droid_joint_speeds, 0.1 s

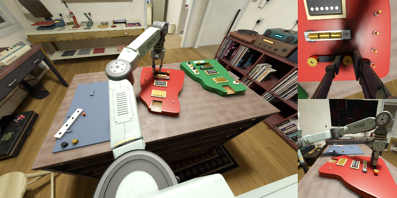R joints -7 103 84 54 83 103 159, 838 -230 74, 0 0 -100, 46 89 0, 30. Torso joints 618. Base. Head -14 48. Camera 233 -19 465, 65 -16 -74, -24 -97 0

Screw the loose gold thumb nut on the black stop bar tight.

[-0.01, 0.03, 0.06, 0.00, -0.06, -0.03, -1.93, 0.75, 0.000, 0.000, 0.000, 0.00, 0.00, 0.00]
